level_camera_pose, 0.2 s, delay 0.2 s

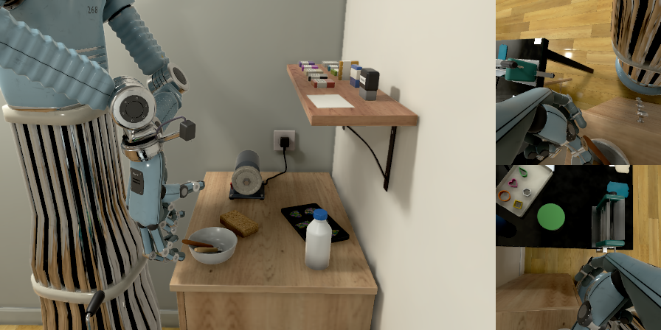R -115 359 620, 55 50 67, -32 87 -39, 108, tips 16 23 127, 26 156 127, 7 155 128, -9 63 71, -21 61 63. L -184 499 835, 62 65 45, 30 -72 63, 45, tips 16 -59 128, 26 -120 128, 7 -120 127, -9 -63 72, -20 -61 62. Camera 616, 0 38 93, 100 1 0
R471590405555550567468587461108t500500500i500500500m500500500r500500500l500500500 L454625459562565545530428563045t500500500i500500500m500500500r500500500l500500500

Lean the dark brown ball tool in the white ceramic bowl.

Rl501500500 L457614481569561539536424555108t500532500i500465499m500465500l501500500
